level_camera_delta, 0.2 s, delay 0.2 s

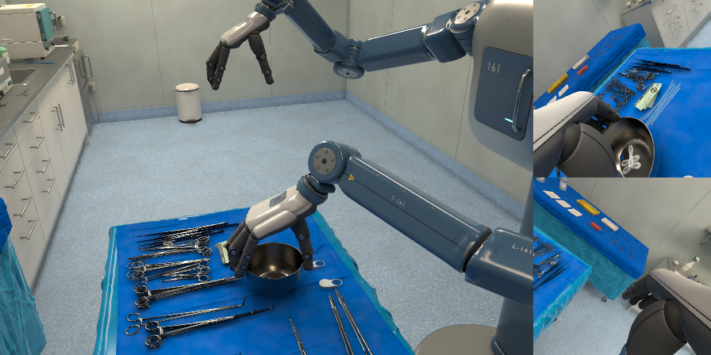R -81 329 1365, 0 100 0, -97 0 -22, 136, tips 21 -15 175, 30 148 177, 6 149 178, -18 150 173, -40 147 146. L -3 600 836, 0 100 0, 100 0 -9, 128, tips 21 8 176, 30 -143 178, 5 -138 178, -18 -136 173, -39 -133 153. Camera 655, -1 43 90, 100 3 0

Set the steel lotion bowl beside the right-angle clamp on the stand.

R500500500500500500500 L500501500500500499509t501511497i500487495m500488499r500486499l499486493
